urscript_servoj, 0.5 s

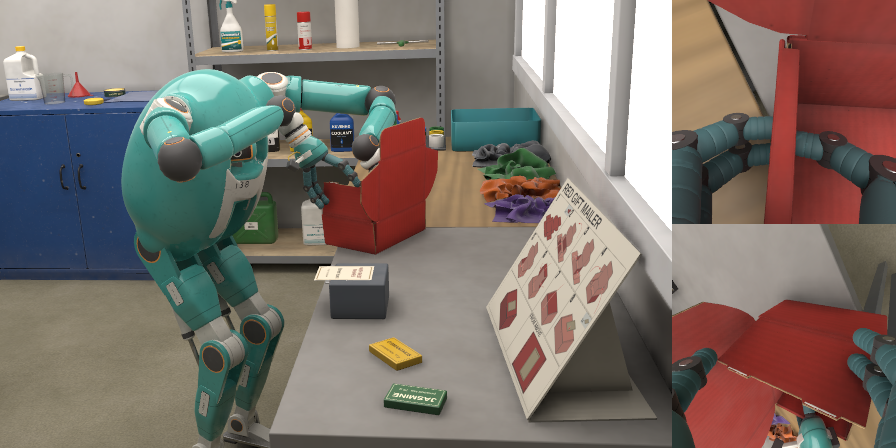R joints 83 68 -46 131 -117 85 86, 498 -143 954, 53 17 -83, -85 16 -50, 109, tips 0 -64 145, 12 63 146, -12 61 147. L joints 94 53 -82 109 -139 70 -9, 587 100 819, 60 -4 -80, -13 -99 -5, 4, tips 0 12 129, 12 -10 129, -12 -9 131. Torso joints 416. Base. Camera 1409 -1762 1463, -47 83 -30, 88 48 -4
servoj([1.4506, 1.1931, -0.8110, 2.2928, -2.0343, 1.4823, 1.4969]) # right
rq_move(35) # right
set_thumb([0.000, -0.064, 0.145]) # right
set_index([0.012, 0.063, 0.146]) # right
set_middle([-0.012, 0.061, 0.147]) # right
servoj([1.6418, 0.9175, -1.4304, 1.8989, -2.4263, 1.2280, -0.1563]) # left
rq_move(247) # left
set_thumb([0.000, 0.012, 0.129]) # left
set_index([0.012, -0.010, 0.129]) # left
set_middle([-0.012, -0.009, 0.131]) # left
set_torso([0.416])
set_base([0.000, 0.000, 0.0000])

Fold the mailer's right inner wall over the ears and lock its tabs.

servoj([1.3422, 1.1745, -0.9047, 2.3056, -2.1397, 1.3631, 1.4185]) # right
rq_move(33) # right
set_index([0.012, 0.062, 0.146]) # right
set_middle([-0.012, 0.064, 0.147]) # right
servoj([1.6178, 0.9052, -1.4500, 1.9029, -2.5101, 1.2351, -0.1130]) # left
rq_move(255) # left
set_thumb([0.000, -0.005, 0.116]) # left
set_index([0.012, 0.001, 0.122]) # left
set_middle([-0.012, 0.010, 0.120]) # left
set_torso([0.415])
